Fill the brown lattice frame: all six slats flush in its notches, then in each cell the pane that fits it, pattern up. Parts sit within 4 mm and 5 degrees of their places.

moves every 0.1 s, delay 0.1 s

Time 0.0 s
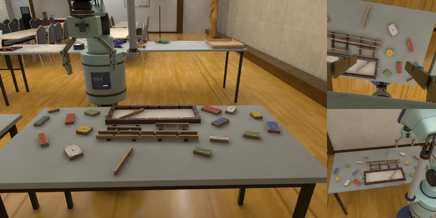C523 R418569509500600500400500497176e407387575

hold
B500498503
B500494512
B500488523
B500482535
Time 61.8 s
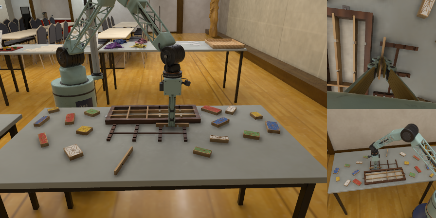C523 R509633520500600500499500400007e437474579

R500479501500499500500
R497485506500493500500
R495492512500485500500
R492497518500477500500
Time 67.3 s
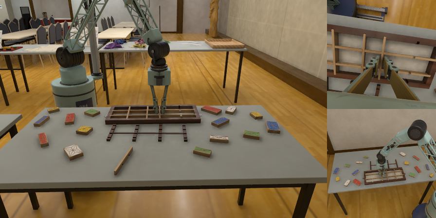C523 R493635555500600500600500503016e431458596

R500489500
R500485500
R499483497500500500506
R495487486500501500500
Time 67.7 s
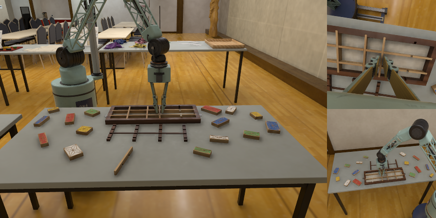C523 R493629555500600499600500503017e428455598

R491493473500502501500
R488496461501503501500
R485496453500504500500
R484497449500504500500
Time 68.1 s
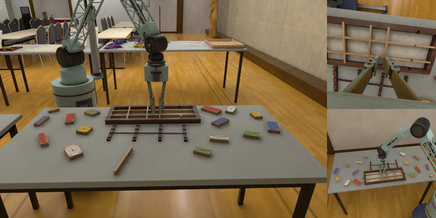C523 R488626539500600500600500498022e424456590

R484498450499504500500
R484499450499504500500
R484499450499504500500
R484500450498504500500
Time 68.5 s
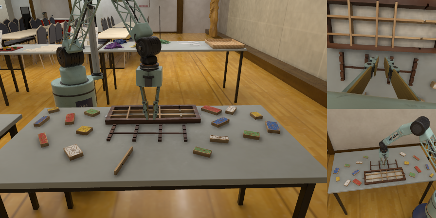C523 R481625517500600502600500492022e419461577

R484500449498504500500
R484500450498504501500
R484501450498504501500
R484500451498504500500
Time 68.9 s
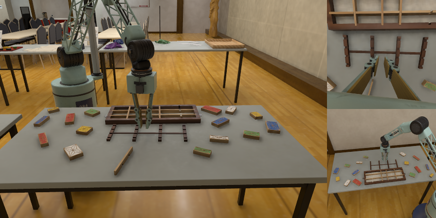C523 R474625495500600501599500486022e415467565

R484501450498504500500
R484501449498504500500
R484502449498504500500
R484503450498503500500
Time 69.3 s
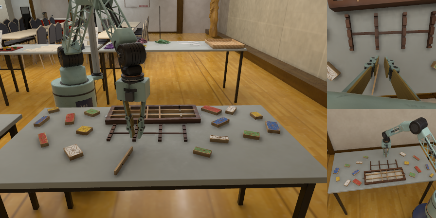C523 R467625473500600501598500480022e411476553

R485504452498503500500
R487505457498504500500
R489505465498503500500
R492504477498502500500
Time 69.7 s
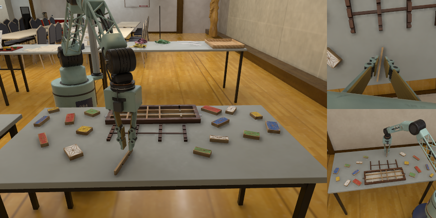C523 R461627454500600502597501475022e408486542

R496503486
hold
hold
hold
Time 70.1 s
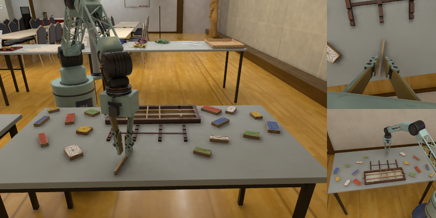C523 R460628450500600500597500474022e407488540

hold
hold
hold
R500500500
hold
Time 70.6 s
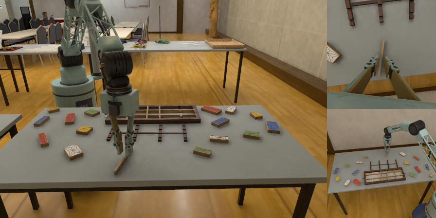C523 R460628450500600500597500474022e407487540

hold
R499500498
R499500497
R499501497
R499503498
R499507499
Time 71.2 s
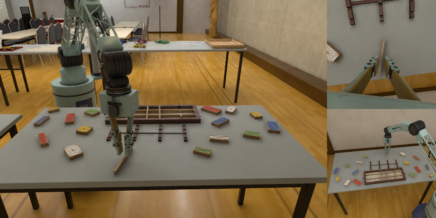C523 R459628449500600500597500474022e407488540

R500510500
R500513500
R500514500
R500512500
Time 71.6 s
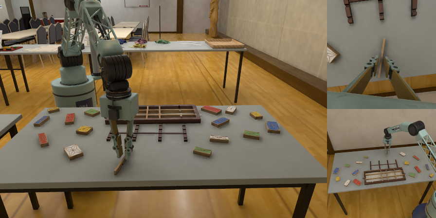C523 R459633449500600500597500474022e408491538

R500507500
hold
hold
R500500500500500500478
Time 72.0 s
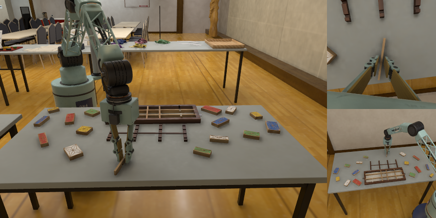C523 R459636449500600500597500474022e408491538

hold
hold
hold
hold
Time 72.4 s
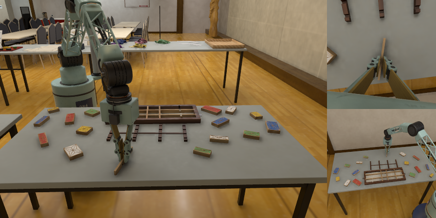C523 R459636449500600500597500474007e408491538

hold
hold
hold
R500493500
R500485500
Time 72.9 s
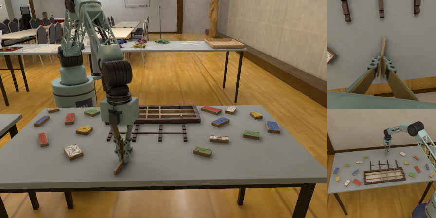C523 R459636449500600500597500474007e408491538

R500477501
R501476502500501500500
R506483510500508500500
R512492520501516500500
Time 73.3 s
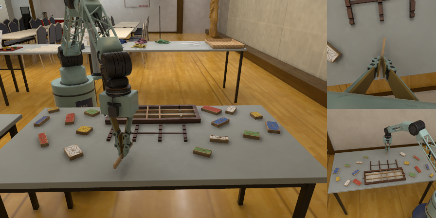C523 R459627450500600499596500474007e407487540

R519498531501523501500
R524497539500529501500
R525497542500531500500
R525499542501532500500
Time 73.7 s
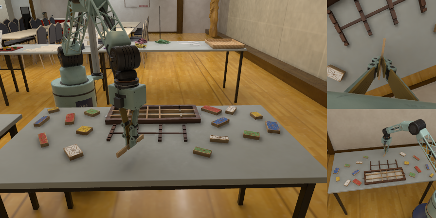C523 R467625462500600499582500443007e411481548

R525500542502532499500
R526500542502532500500
R525500542501532500500
R525500542501533500500
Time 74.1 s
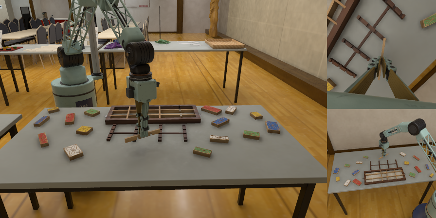C523 R479625483500600499540499408007e419473561

R525500542501532499500
R526501541501532499500
R525501541501532500500
R524501540500531500500
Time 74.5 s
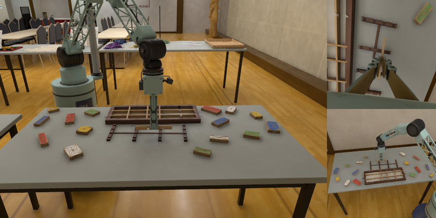C523 R489625499500600498497498400007e424470569

R524501540499530500500
R524500540498530500500
R524501540499531501500
R524501540499531501500
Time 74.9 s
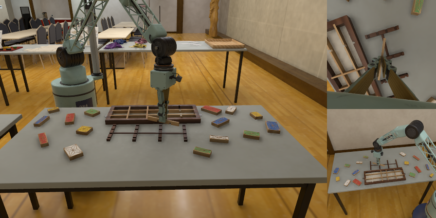C523 R501625519498600496447495415007e432467583

R524501539499530501500
R524501539499531501500
R525502540500532501500
R525504541500531502500
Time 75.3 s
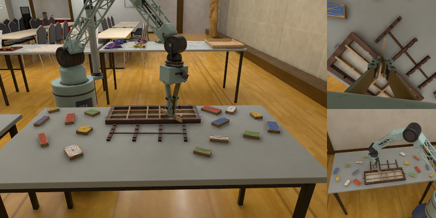C523 R510626534494600495417492444007e439467590

R523504539500529502500
R520505534500526501500
R515504525501520500500
R510503517502513500500
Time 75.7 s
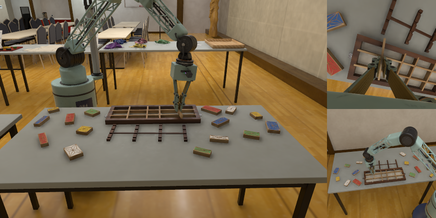C523 R521628552489599497401489489007e448472600

R505501508502507500500
hold
R500500500
hold
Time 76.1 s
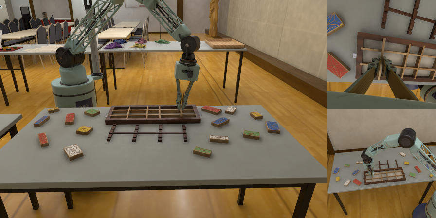C523 R523628556488599499401488498007e449472600

hold
hold
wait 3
R500503500
R500505501
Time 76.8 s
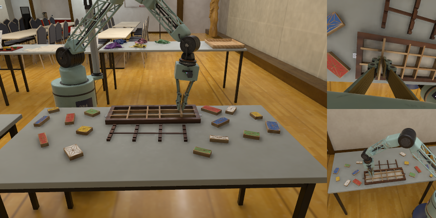C523 R523628556489599500401489497007e449472600

R500505502
R500502504
R501503504
R503503503
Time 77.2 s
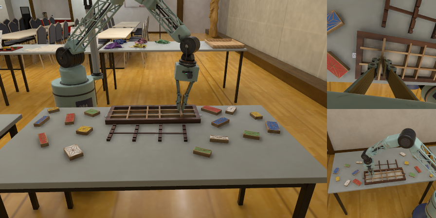C523 R523629557489599499401489497007e450473600

R505503501
R504504501500500497500
R501505500500500494500
R500505500500500492500
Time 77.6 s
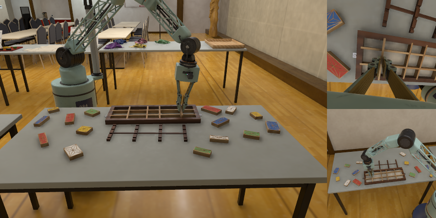C523 R523630557492600499400492497007e449472600

R500505500501500494500
R499505499501500496500
R498504498
R497501497
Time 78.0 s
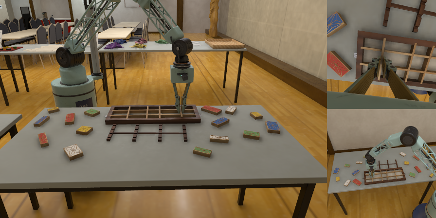C523 R522632557501600500400501497007e445469599

R498500497
R498501498
R499502499
R500503500
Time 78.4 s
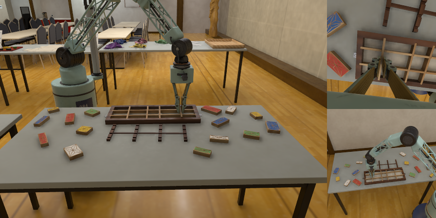C523 R522632557501600500400501497007e445469599

R501504501
R501506500
R500506500
hold
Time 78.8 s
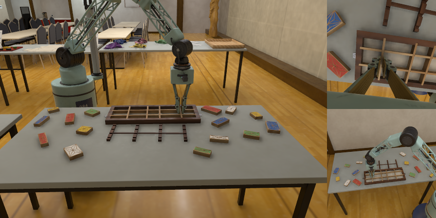C523 R523634557500600500400500497007e446470598

hold
R500500500
hold
hold
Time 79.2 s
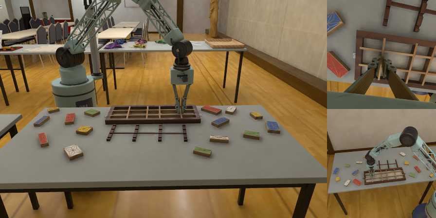C523 R523634557500600500400500497007e446470598

hold
R500500500500500500510
hold
hold
hold
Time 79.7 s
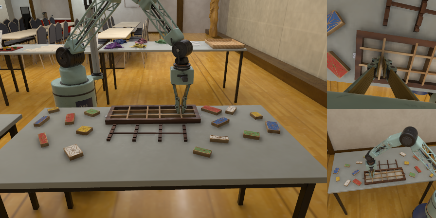C523 R523634557500600500400500497017e446470599

R500500500
R500496500
R500492500
R500487500
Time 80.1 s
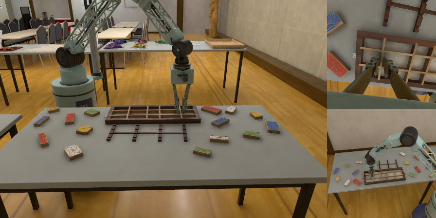C523 R523633557500600500400500497017e446470599

R503485501500501500540
R514487503500503500540
R529492504500506500540
R542496507500509500530
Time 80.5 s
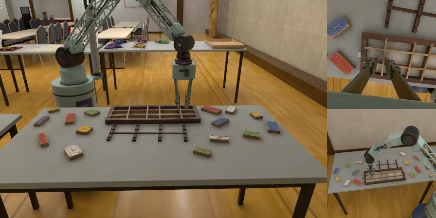C523 R529627558500600500400500502043e447469601

R550496508500510500500
R553498509500511500500
R553500509500511499500
R554501509499511498500
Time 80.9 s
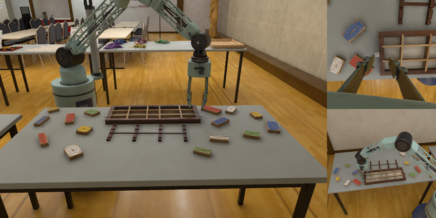C523 R548626561498600500401498516058e456478603

R553500509499511498500
R553501509500511498500
R553502509500511498500
R554503508499511498500
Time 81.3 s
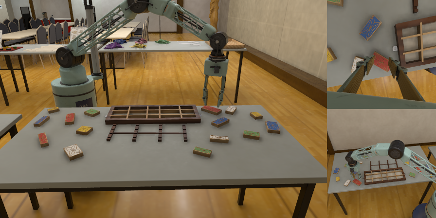C523 R574625566498600500406498535058e472500605

R552505509499510498500
R546507507499509498500
R539507506500508497500
R527506504500505497500
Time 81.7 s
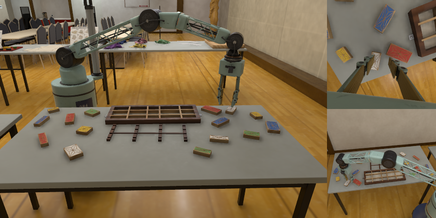C523 R592627569498600500412498547058e483518607

R516504501500503498500
R507503500
hold
hold
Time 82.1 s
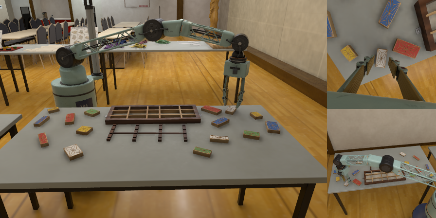C523 R598628570499600500414499550058e487531607

hold
hold
hold
R501499499
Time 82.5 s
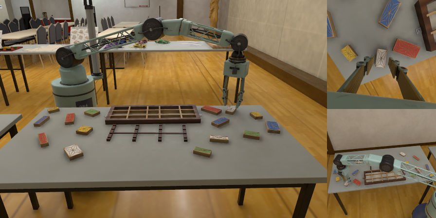C523 R598628570500600500413500550058e487530607

hold
hold
hold
R501505500
R501511499
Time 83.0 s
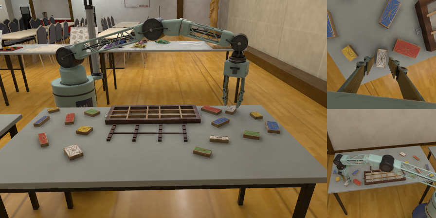C523 R598628570500600500413500550058e487530607

R501515499
R500513500
R500509500
R500505500
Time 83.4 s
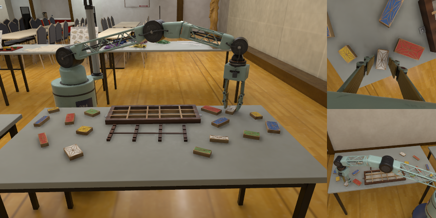C523 R598634569500600500413500550058e488533607

R500502500
hold
hold
R500500500499500500475
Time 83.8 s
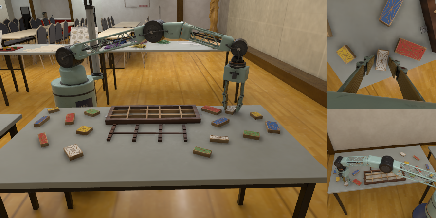C523 R598635569500600500413500550058e488533607

hold
R500500500500500500500
hold
hold
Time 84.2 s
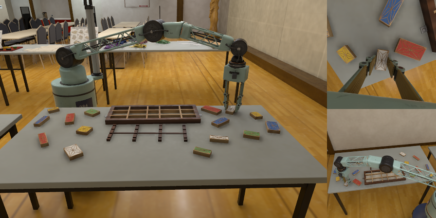C523 R598635569500600500413500550044e488533607

hold
hold
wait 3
R500501501
hold
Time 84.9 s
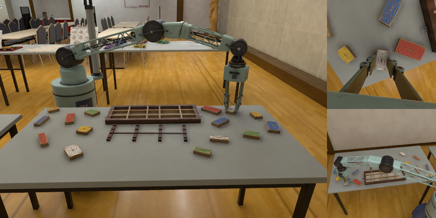C523 R598635569500600499413500550043e488532607

R500502500
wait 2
R499495500
R499488500
R500478500
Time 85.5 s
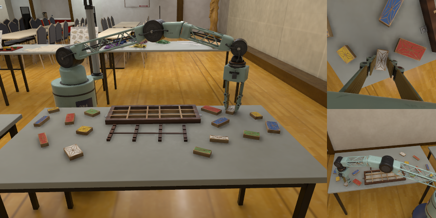C523 R598634570500600500413500550043e487531607

R498475500
R487482500500502500500
R475491500500505500500
R464496500500507500500
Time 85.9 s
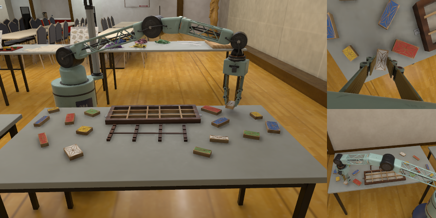C523 R594626570500600499415500552043e483518608

R457495500500508500500
R452495500501508500500
R448497500501509502500
R445498500501510502500
